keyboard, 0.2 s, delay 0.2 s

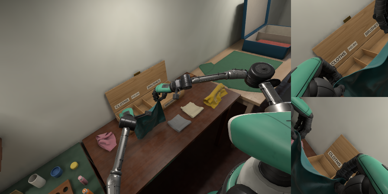R -17 614 671, -30 94 13, -86 -33 38, 0, tips 15 45 122, 21 57 125, 5 56 124, -12 53 122, -27 55 109. L -169 643 560, 2 96 29, 33 27 -90, 0, tips 15 -46 121, 20 -56 125, 4 -55 124, -12 -52 122, -28 -54 109. Base. Camera 1692, -10 65 75, 99 15 0

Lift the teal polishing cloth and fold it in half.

R> a1 f4 w2 e1 L> a2 r4 s1 e1 j2
